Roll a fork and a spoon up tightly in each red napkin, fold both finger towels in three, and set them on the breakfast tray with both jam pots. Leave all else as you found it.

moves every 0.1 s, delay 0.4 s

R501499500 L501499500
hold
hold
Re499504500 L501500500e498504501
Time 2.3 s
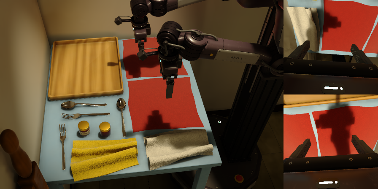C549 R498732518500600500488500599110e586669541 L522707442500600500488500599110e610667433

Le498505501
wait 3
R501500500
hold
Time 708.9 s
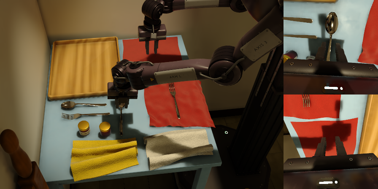C549 R511730510500600500401500488024e597669521 L481748450492599510599507507024e562658414

L501516500
L500515500
L500512499
L501508499
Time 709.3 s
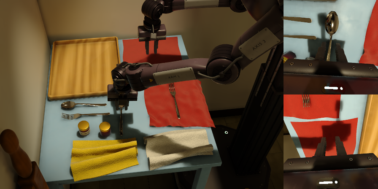C549 R511730510500600500401500488024e597669521 L480750449492599510599507507024e560656415

hold
L502499499
hold
hold
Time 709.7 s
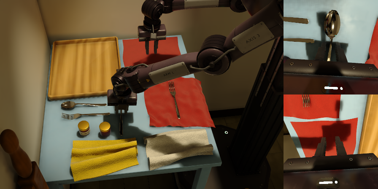C549 R511730510500600500401500488024e597669521 L480758450492599510599507507024e553651419

hold
hold
L502498500500500500497
hold
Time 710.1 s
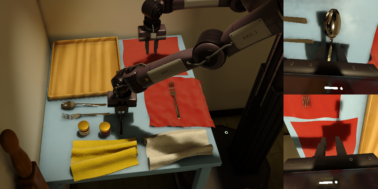C549 R511730510500600500401500488024e597669521 L480760449492599510599507507024e551648421

hold
hold
hold
L503498498500500500497
hold
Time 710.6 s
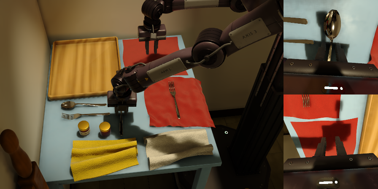C549 R511730510500600500401500488024e597669521 L479760450492599510599507507024e550648421

L503498499500500501497
hold
L503498499500500500497
hold
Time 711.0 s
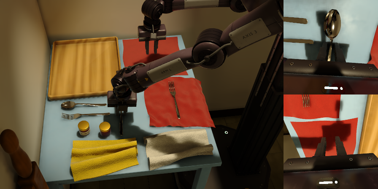C549 R511730510500600500401500488024e597669521 L480760449492599509599507507018e550648421

L501498499500500500497
hold
L502498500500500500497
hold
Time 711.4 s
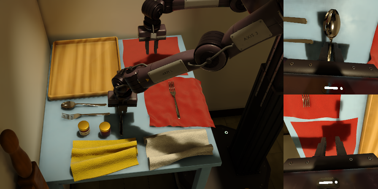C549 R511730510500600500401500488024e597669521 L480759450492599509599508507012e552649420

hold
L503498499
hold
L502498499500500500506
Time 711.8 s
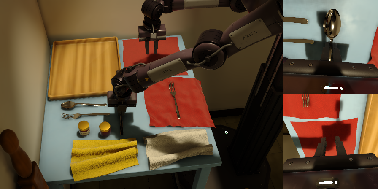C549 R511730510500600500401500488024e597669521 L479759450492599509599507507006e551648421

hold
hold
hold
hold
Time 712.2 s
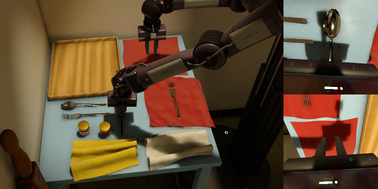C549 R511730510500600500401500488024e597669521 L480759450492599509599507507006e551649421

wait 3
L503489499e516516489
L505480500
L511476500
L515476503
L522482505
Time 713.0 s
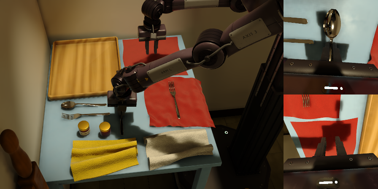C549 R511730510500600500401500488024e597669521 L479759450492599509599507507006e550648421

L528488508501499499500
L535492511501498499500
L540493512500498499500
L543495513500499499500
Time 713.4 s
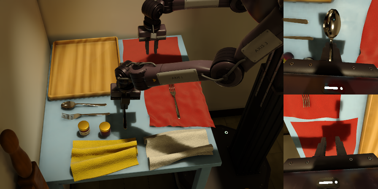C549 R511730510500600500401500488024e597669521 L484749451492599509599508507006e564659414

L543497513500499499500
L542499514500499499500
L541501513500499498500
L542502513501499498500
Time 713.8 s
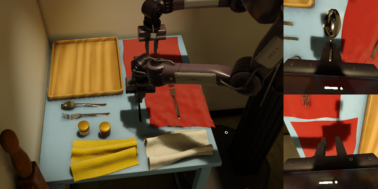C549 R511730510500600500401500488024e596669521 L497746455492599510599507509006e578666412

L542504514501499499500
L539505513
L534506510500499499500
L523508507
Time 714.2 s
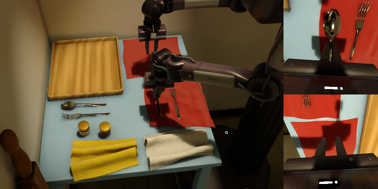C549 R511730510500600500401500488024e596669521 L518746462494599510599505511006e592669409

L513509504
L506509501
L503508500
L502505500
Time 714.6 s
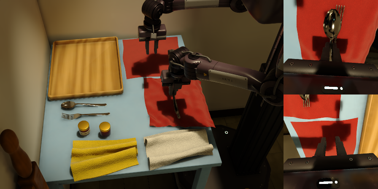C549 R511730510500600500401500488024e596669521 L534748467495599510599503513006e601669405

hold
hold
L501500500
L501502500
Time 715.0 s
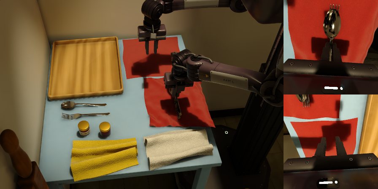C549 R511730510500600500401500488024e596669521 L536752468496599510599503513006e601669404

L500504500
L500505500
L501505500
L501505500
L501504500
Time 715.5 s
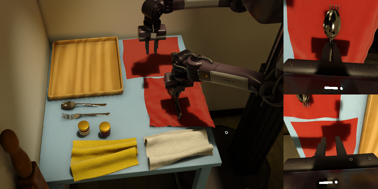C549 R511730510500600500401500488024e596669521 L536753468496599510599503513006e601669404

L501503500
hold
hold
hold
